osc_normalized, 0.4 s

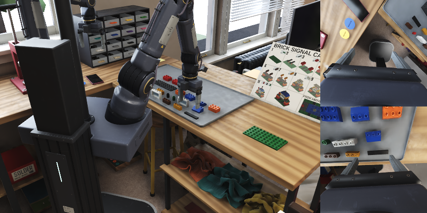R 306 -352 72, -1 1 -100, -51 -86 0, 93. L 434 185 268, 0 0 -100, 0 -100 0, 110. Base. Camera -863 -585 700, 84 27 -48, 29 -96 -3

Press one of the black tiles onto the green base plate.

[-0.041, -0.064, -0.155, -0.008, -0.005, -0.024, -0.69, 0.000, 0.000, 0.000, 0.000, 0.000, 0.000, -1.00, 0.000, 0.000, 0.000]
